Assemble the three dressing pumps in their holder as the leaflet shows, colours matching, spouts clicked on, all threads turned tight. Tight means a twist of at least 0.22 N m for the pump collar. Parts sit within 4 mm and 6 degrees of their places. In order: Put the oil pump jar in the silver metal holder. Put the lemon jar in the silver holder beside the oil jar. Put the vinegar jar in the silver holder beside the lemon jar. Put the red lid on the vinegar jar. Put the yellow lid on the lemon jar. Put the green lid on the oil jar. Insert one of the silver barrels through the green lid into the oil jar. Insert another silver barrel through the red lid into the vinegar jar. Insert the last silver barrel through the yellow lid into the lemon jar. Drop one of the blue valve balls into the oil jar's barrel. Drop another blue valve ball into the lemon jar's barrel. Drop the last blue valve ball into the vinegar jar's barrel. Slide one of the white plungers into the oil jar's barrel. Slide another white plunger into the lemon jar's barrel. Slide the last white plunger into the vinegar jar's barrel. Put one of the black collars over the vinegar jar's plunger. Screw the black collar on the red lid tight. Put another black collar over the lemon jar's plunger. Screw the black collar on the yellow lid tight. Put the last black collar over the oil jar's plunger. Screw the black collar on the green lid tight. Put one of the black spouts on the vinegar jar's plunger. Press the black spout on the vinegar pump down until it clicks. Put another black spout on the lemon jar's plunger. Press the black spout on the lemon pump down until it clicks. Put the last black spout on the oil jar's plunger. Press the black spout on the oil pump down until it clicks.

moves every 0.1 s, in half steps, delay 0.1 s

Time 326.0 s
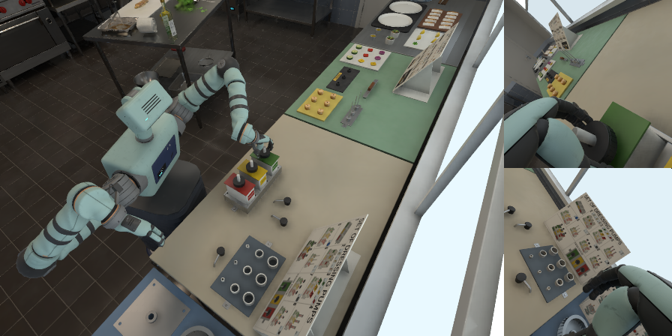C551 R415679336500600500595500467057t512505604i520574605m505574605e337679323 L499719452500600500427500432056t513495605i520426605m505426606e466648504

L499494498t500496500i500505500m500505500
L500496500i500505500m500505500
Lt500496500i500505500m500505500
L499498503500502500500t500496500i500505500m500503500
L498498501500504500500t500496500i500505500m500500499
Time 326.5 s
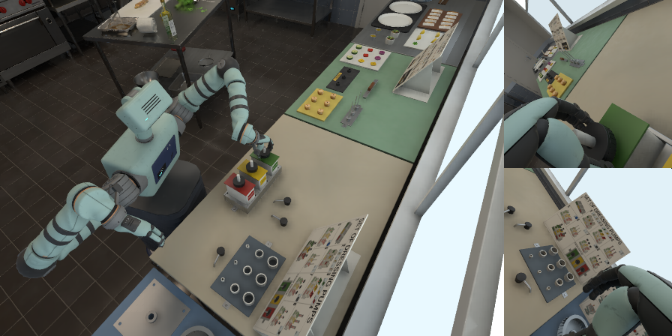C551 R415679336500600500595500467057t512505604i520574605m505574605e337679323 L499719452500600500427500432046t513491605i520432605m505432606e466648503

L498498501499506498500t500498500i500501500m500502499
L498498501499508498500t500491499i499504500m500506499
L499498503500514500500t501483497i499508499m500510498
L499498503500522500500t501481497i499509499m500510498
L499498503498540501500t500480497i499511499m500511498
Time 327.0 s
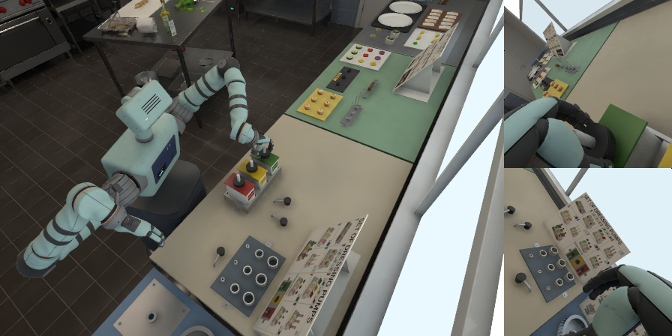C551 R415679336500600500595500467057t512505604i520574605m505574605e337679323 L499719451500600500419500441042t514488604i520434605m505433605e466649507

L499498503498558501500
L497498503498580501500
L497498503498598501500t500480496
L497500503500606500500
L497500503500606500500
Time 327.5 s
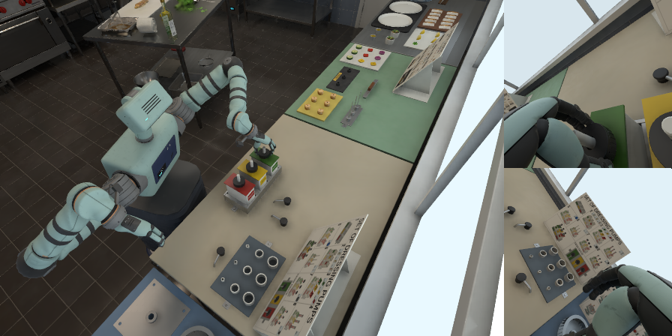C551 R415679336500600500595500467057t512505604i520574605m505574605e337679323 L499719451500600501402500517042t513489605i520435606m505434605e468662529

L497498503498606501500
L497498503496608501500
L498500505498608501500
L500498504498606501500
L501498502499606503500
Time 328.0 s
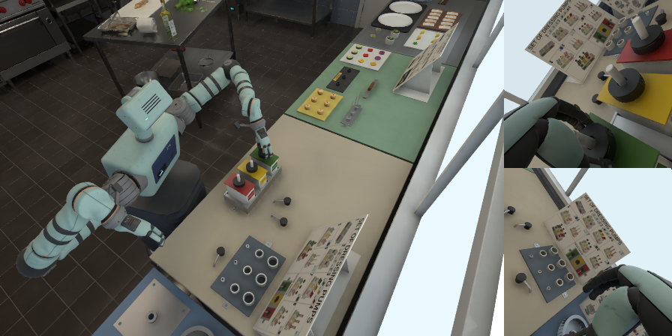C551 R415679336500600500595500467057t512505604i520574605m505574605e337679323 L499719452501600501464499593042t514488605i520434606m505434605e465674542

L501498502499602503500
L501498502497588503500
L500498500499570503500
L498498501500554500500e524510462
L498498501500542500500
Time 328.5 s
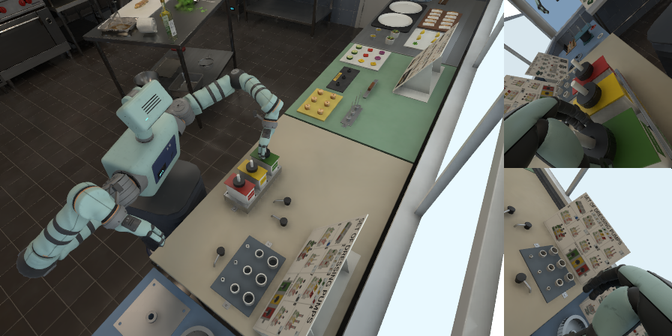C551 R415679336500600500595500467057t512505604i520574605m505574605e337679323 L499719452500600500534500594042t514488605i520434606m505434605e471681536

L498498501501524502500t498484497i500509498m500509498
Lt498486498i500508499
Li500507499m500508498
Lt499486498
Lt499489499i499505499m500506499
L499496503500506500500t500496500i500502500m500502500
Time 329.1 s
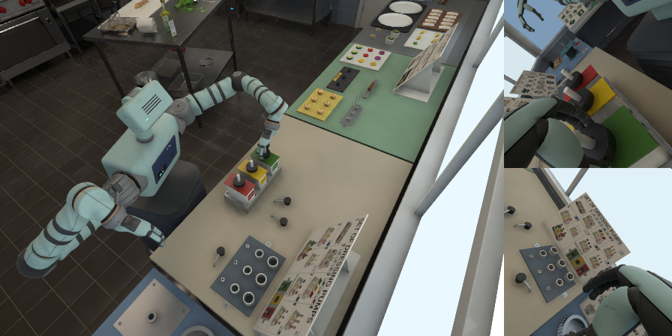C551 R415679336500600500595500467057t512505604i520574605m505574605e337679322 L499719452500600500548500588042t513489605i521435606m505434605e473682532

L499496503500508500500t500501500i500499500m500499500
L498498501500496500500t500501500i500499500m500499500
L496498501500482500500t500501500i500498500m500498500
L497498503500466500500t500502500i500498500m500498500
L499498503500448500500t500505500i500494500m500495500
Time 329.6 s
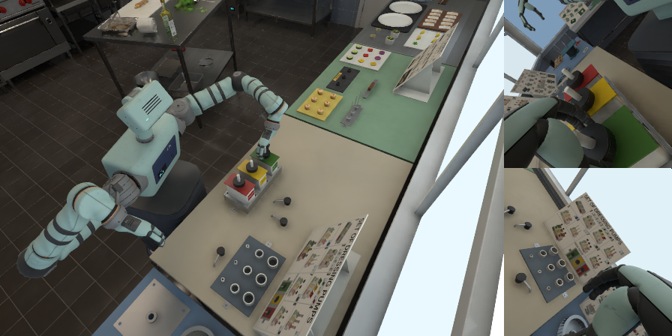C551 R415679336500600500595500467057t512505604i520574605m505574605e337679322 L499719452500600500545500589046t513491605i521433606m505432606e473682532

L499496503502424499500i500494500m500495500
L497496503502404499500t500503500
L496498501499396498500
L496498501499394498500t500499500e477456512
L496496501499394498500t500499500
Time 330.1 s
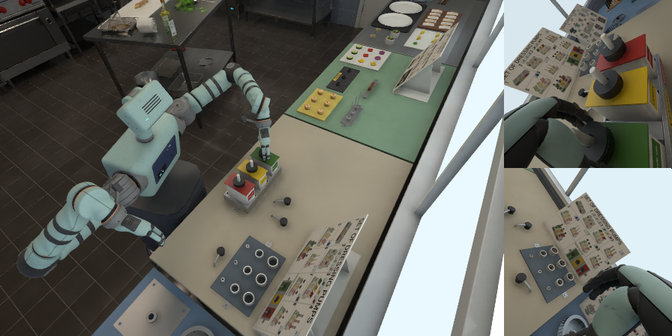C551 R415679336500600500595500467057t512505604i520574605m505574605e337679322 L499720452500600501470499595057t513496605i521426606m505426606e465675542

L498496501499394498500
L500496500499392498500
L500496500501392497500
L500496500502394499500
L500496500502394499500e510438397
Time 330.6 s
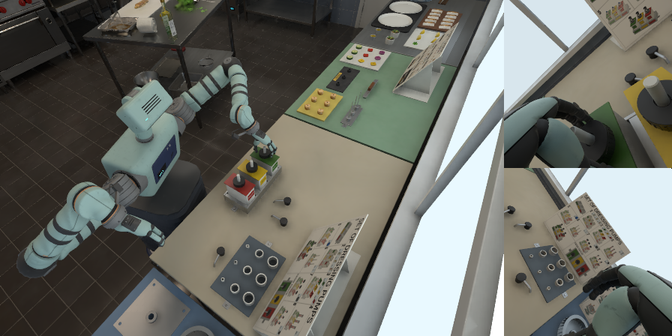C551 R415679336500600500595500467057t512505604i520574605m505574605e338679322 L499720452499600499403499524056t513495605i521426606m505426606e467664532

L498496501504398499500
L497494503504406499500
L499496503504426499500
L499496503504450499500
L500496504502476499500
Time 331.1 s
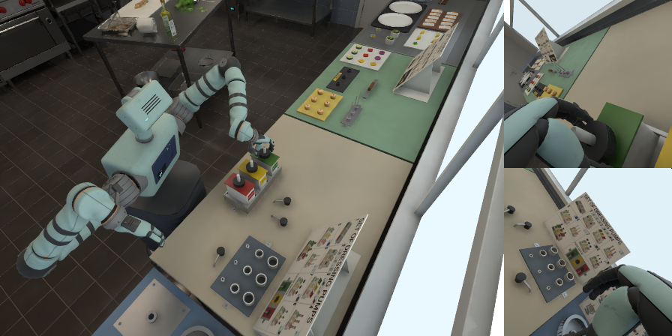C551 R415679336500600500595500467057t512505604i520574605m505574605e337679323 L499719452500600499423499436056t513495605i521426606m505426606e466648505

hold
hold
hold
L498496501t500498500i499502500m500503500
L500496500t500496500i499504500m500505500
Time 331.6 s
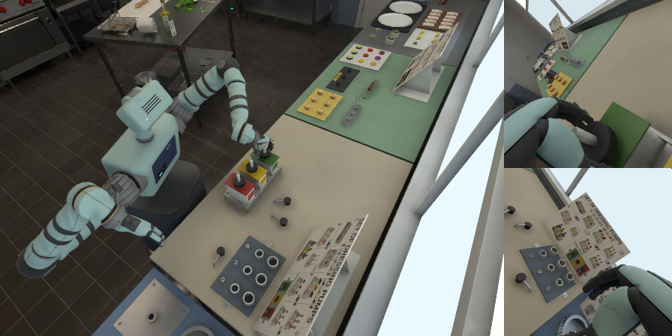C551 R415679336500600500595500467057t512505604i520574605m505574605e337679323 L499719452500600500427500431056t513495605i521426606m505426606e466648504

L500496500t500496500m500505500
Lt500496500i500504500m500505500
L499500503500502500500t500496500i500504500m500506500
L499500503500504500500t500496500i500504500m500500499
L498498501500506500500t500501500i500505500
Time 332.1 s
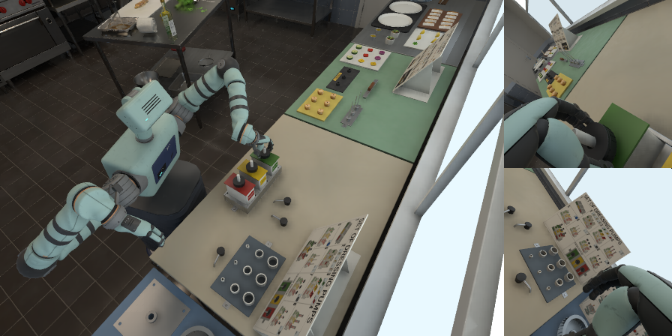C551 R415679336500600500595500467057t512505604i520574605m505574605e337679323 L499719451500600500427500432046t513490605i520431606m505432606e466648503

L498498501500508500500t500497499i500501499m500503499
L499498503500514500500t500489499i500505499m500508499
L499498503500522500500t501481497i499507499m500510498
L497498503500540500500t501480497i499508499m500510498
L497498503498560501500t501480497i499509499m500511498
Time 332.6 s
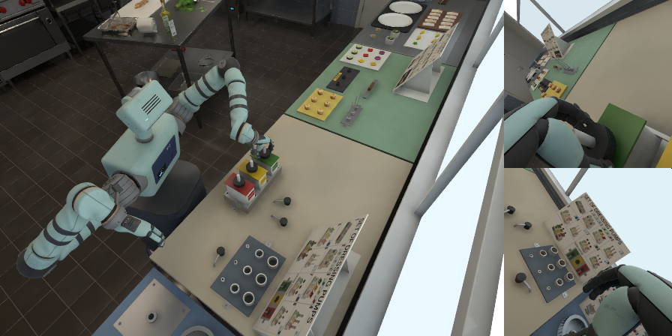C551 R415679336500600500595500467057t512505604i520574605m505574605e337679323 L499719451500600500417500445042t513489604i520434605m505434605e467651509

L497498503498580501500t500481497
L497498503498596501500
L497498503498604501500
L497500503498608501500
L497500503498608501500
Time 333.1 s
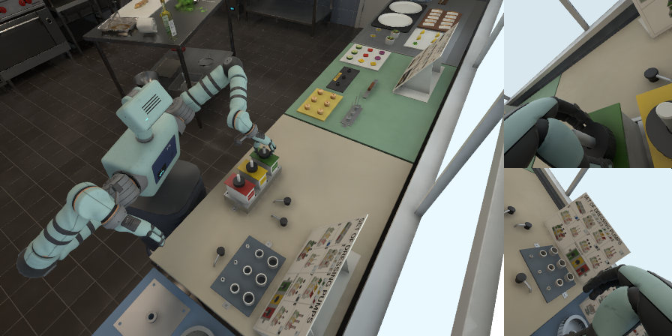C551 R415679336500600500595500467057t512505604i520574605m505574605e337679323 L499719451499600501404499527042t514488605i520434605m505434605e467666534

L497498503498606501500
L499498503498606501500
L501498502496606501500
L501498504496606501500
L501498502498604501500
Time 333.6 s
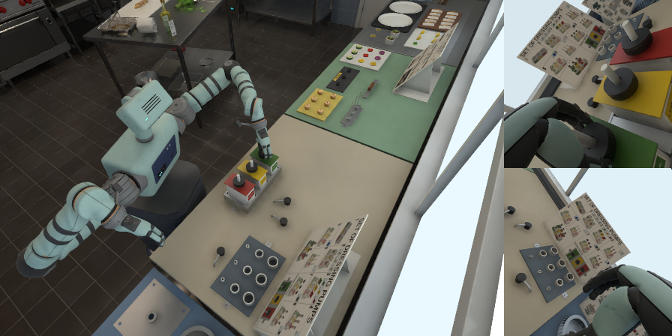C551 R415679336500600500595500467057t512505604i520574605m505574605e337679323 L499720452501600501473499596042t514488605i520434605m505434605e466676541

L498498501499588503500
L498498501499570503500e529520460
L498498501499554503500
L498498501500542500500t499481496
L498498501500524500500
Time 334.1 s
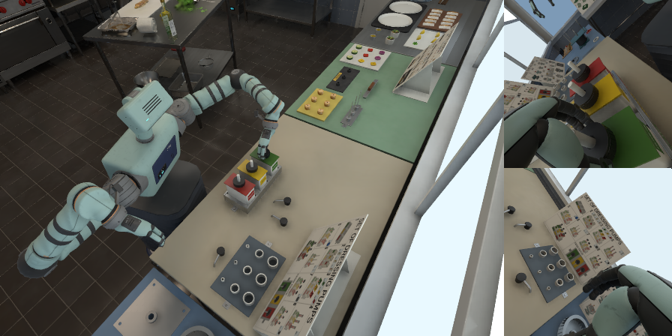C551 R415679336500600500595500467057t512505604i520574605m505574605e338679322 L499720452500600500542500591042t514488605i520434605m505434605e473682533

hold
hold
L499496503500504500500t499486498i500507499m501509498
L499496503500508500500t500495500i500502500m500503500
L498498501500498500500t500501500i500499500m500499500
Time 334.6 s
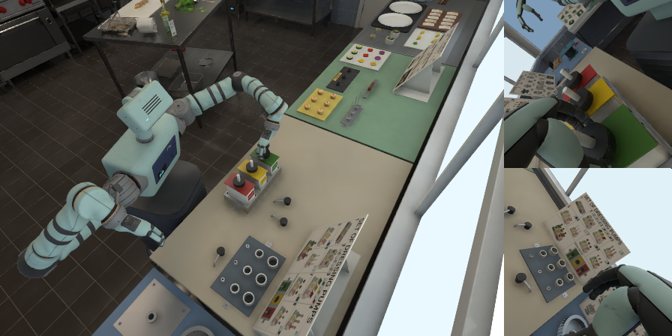C551 R415679336500600500595500467057t512505604i520574605m505574605e338679322 L499720452500600500550500587042t513489604i520434605m505434605e474683531

L498498501500482500500t500501500i499498500
L497496503500464500500t500501500i499498500m500498500
L497498503500448500500t501502500i500498500m500498500
L499498503500424500500t501505500i500495500m500494500e473474539
L499496503500404500500t500505500
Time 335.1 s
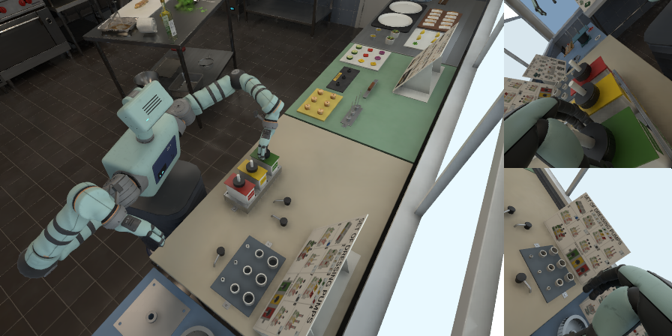C551 R415679336500600500595500467057t512505604i520574605m505574605e338679322 L499720452500600500519500598048t513492605i520431605m505430606e469679539

L496496501500396500500t499503500
L496498501500394500500m500499500
L498498501500394500500
L498496501499394498500
L498496501501392497500
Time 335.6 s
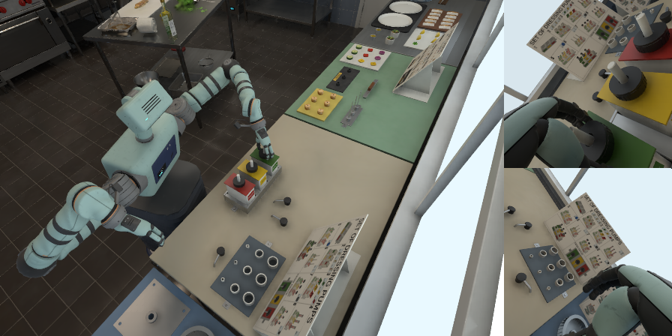C551 R415679336500600500595500467057t512505604i520574605m505574605e338679322 L499720452499600500428499569056t513496605i520427605m505426606e465669539

L500496500501392497500e520448425
L500496500501392497500
L498496501504394499500
L498496501504398499500
L499494503504406499500
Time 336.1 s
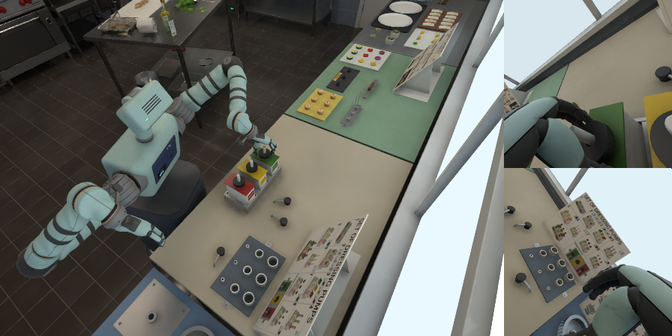C551 R415679336500600500595500467057t512505604i520574605m505574605e338679322 L499720452499600499401499484057t513496605i520427605m505426606e468657521

L499494503504428499500
L499496503502452499500
L500496504502474499500
hold
hold
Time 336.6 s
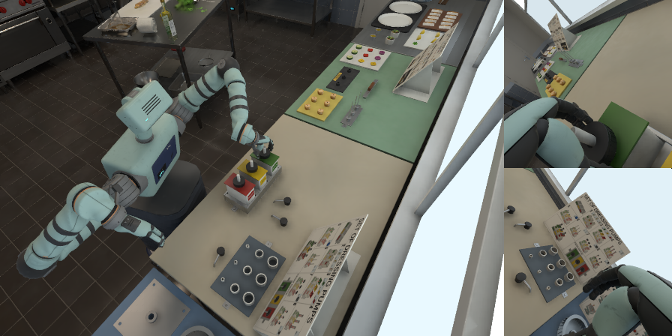C551 R415679336500600500595500467057t512505604i520574605m505574605e338679322 L499720452500600500427500431057t513496605i520427605m505426606e466648504

hold
L498496501t500497500i500503500m500503500
L499496498t500495500i500505500m500505500
L500498500500502500500t500495500i500505500m500505500
Lt500495500i500505500m500505500
L499498503500502500500t500496500i500505500m500505500
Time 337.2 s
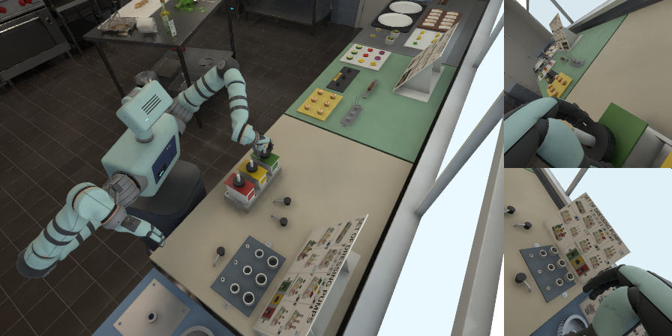C551 R415679336500600500595500467057t512505604i520574605m505574605e337679322 L499719451500600500427500431049t513492605i520431605m505430606e466648503

L498498501500504500500t500496500i500499500m501505500
L498498501500506500500t500493499i500503500m500503499
L499498503500508500500t501477496i499511499m500510497
L499498503498514501500t503464489i499519496m500517494
L499498503498522501500t503461487i498520496m500519494
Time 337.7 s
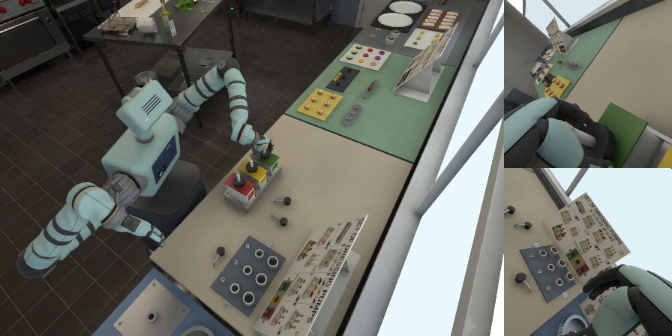C551 R415679336500600500595500467057t512505604i520574605m505574605e337679322 L499720451500600500423500436042t513488604i520434605m505434605e466649505

L499498503500540500500t503460486i498522495m500521493
L499498503500558500500
L497498503498580501500t504460485
L497500503498598501500
L497500503498606501500
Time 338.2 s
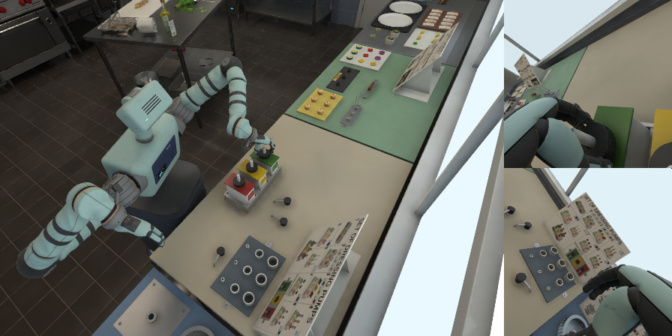C551 R415679336500600500595500467057t512505604i520574605m505574605e337679322 L499720451499600500401499487041t513488605i521435605m505434605e468659524

L497500503498606501500
L497498503497598499500
L497498503497586499500
L499498503498566501500
L498498501498546501500
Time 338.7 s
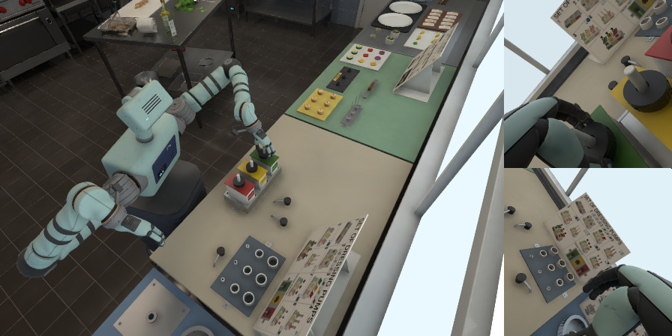C551 R415679336500600500595500467057t512505604i520574605m505574605e337679322 L499720452501600501424500565041t513487605i521434605m505434605e465670539

L498498501498524501500
L498498501498508501500
hold
hold
hold
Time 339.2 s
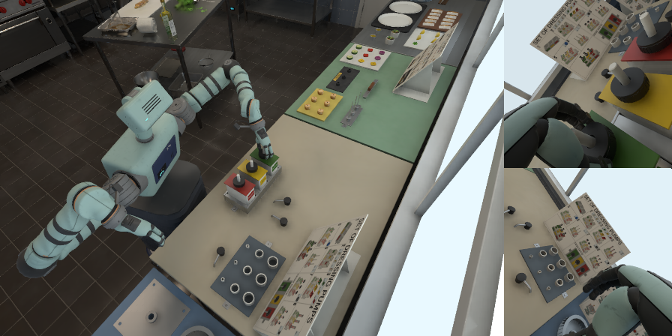C551 R415679336500600500595500467057t512505604i520574605m505574605e337679322 L499720452500600500441500580041t513487605i521434605m505434605e464672542

hold
L498498501500512500500
L498498501500524500500
L498498501500526500500
L498498501500526500500e502502499
L498500501500526500500
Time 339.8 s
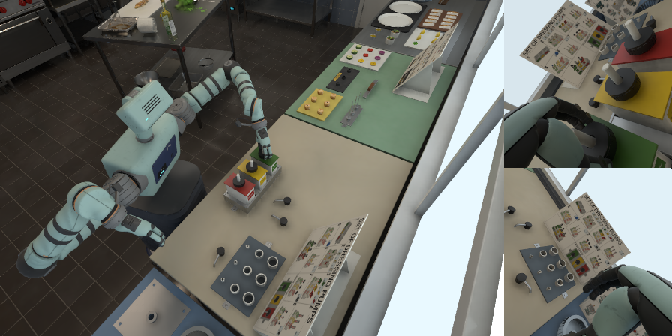C551 R415679336500600500595500467057t512505604i520574605m505574605e337679322 L499720452500600500457500590041t513487605i521434605m505434605e465673542

L499500503500526500500
L499498503500520500500
L498500501500512500500
L498500501498508501500
L499498503498508501500
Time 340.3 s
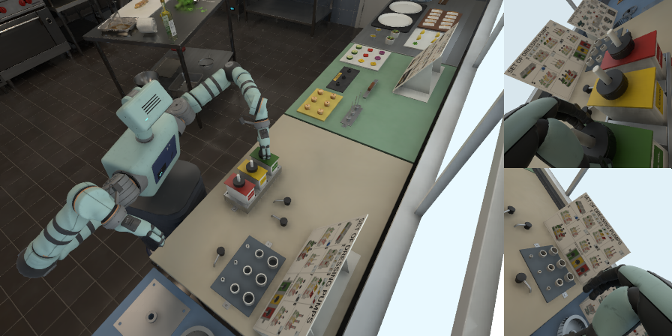C551 R415679336500600500595500467057t512505604i520574605m505574605e337679323 L499720452500600500472500596041t514487605i521434605m505434605e465675542

L498498501500508500500
L498500501499510498500
L496500501499518498500
L498498501500522500500
L498498501500518500500
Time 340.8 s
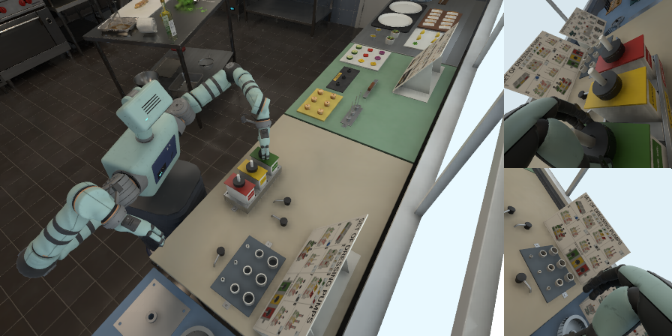C551 R415679336500600500595500467057t512505604i520574605m505574605e337679322 L499720452500600500486500599041t515487605i521434605m505434605e466677541

L498500501500512500500
L496498501500510500500
L496498501500510500500
L498500501500510500500
L498500501500510500500
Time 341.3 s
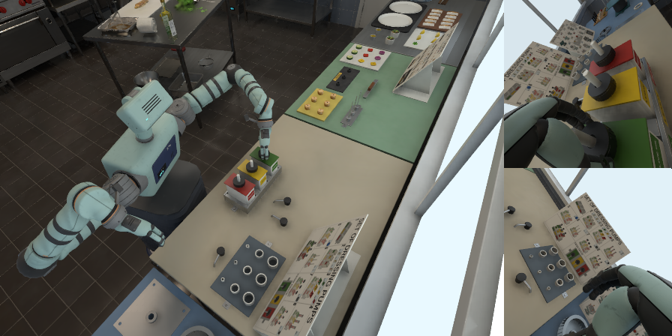C551 R415679336500600500595500467057t512505604i520574605m505574605e337679323 L499720452500600500495500600040t516488605i521434605m505435605e467677540

L496498501500510500500
L496500501500510500500t499460485m500519494
L496500501500510500500
L496498501500510500500
L497498503499510498500
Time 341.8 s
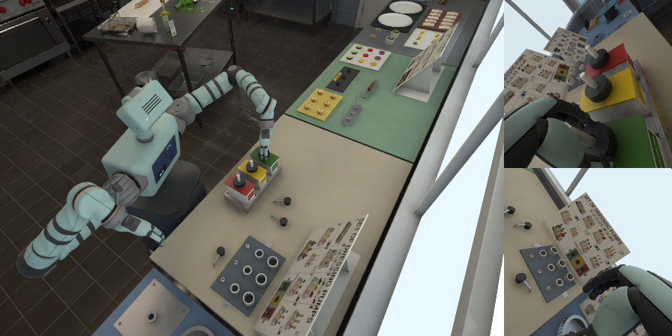C551 R415679336500600500595500467057t512505604i520574605m505574605e337679323 L499720452500600500503500600040t517487605i520434605m505435605e468678539

L496500501498510501500
L496500501500510500500t497460485
L497498503500510500500
L496498501500510500500
L498498501500498500500
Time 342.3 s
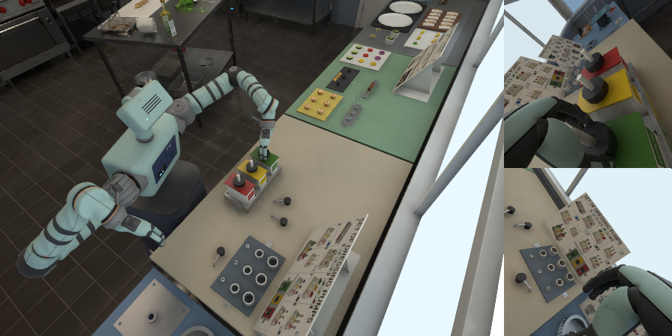C551 R415679336500600500595500467057t512505604i520574605m505574605e337679323 L499720452500600500511500599040t517487605i520434605m504435605e469679539

hold
hold
Lt496460485
hold
L498498501499506498500
L498498501499514498500
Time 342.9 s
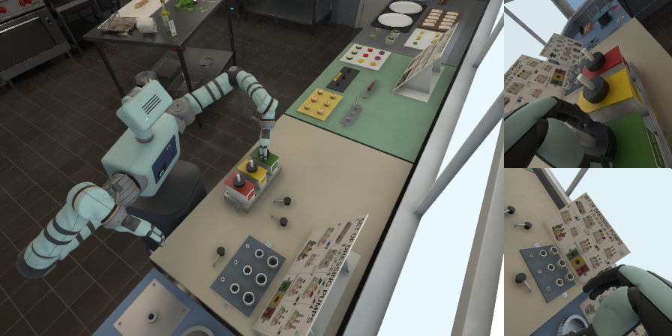C551 R415679336500600500595500467057t512505604i520574605m505574605e337679323 L499720452500600500509500600040t516487605i520434605m504435605e469679539

L498496501500520500500
hold
L499498503500506500500
Lt494460485
hold
